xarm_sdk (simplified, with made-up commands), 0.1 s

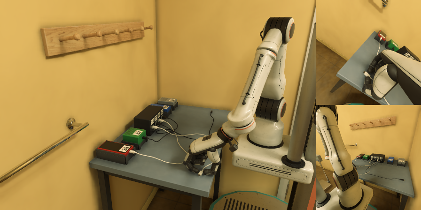R 281 358 -3, 1 -1 -100, 99 10 1, 5, tips 24 47 154, 27 85 155, 9 62 96, -14 58 86, -31 57 77. Base. Camera 70 1157 620, 42 -83 -36, -89 -45 -2
arm.set_servo_cartesian([280.9, 358.4, -3.3, 179.7, 0.5, 95.8])
arm.set_gripper_position(30)
arm.move_thumb(24.1, 47.1, 154.0)
arm.move_index(26.7, 84.8, 155.3)
arm.move_middle(8.9, 61.7, 96.3)
arm.move_ring(-13.7, 57.6, 85.8)
arm.move_little(-30.5, 56.6, 77.4)
base.move(0.0, 0.0, 0.0)

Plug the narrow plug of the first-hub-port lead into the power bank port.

arm.set_servo_cartesian([280.7, 358.3, -1.9, 179.7, 0.5, 95.8])
arm.set_gripper_position(0)
arm.move_thumb(24.1, 53.1, 155.0)
arm.move_index(25.7, 81.8, 157.3)
arm.move_middle(8.9, 61.7, 105.3)
arm.move_ring(-13.7, 56.6, 93.8)
arm.move_little(-29.5, 55.6, 84.4)
base.move(0.1, 0.0, 0.0)
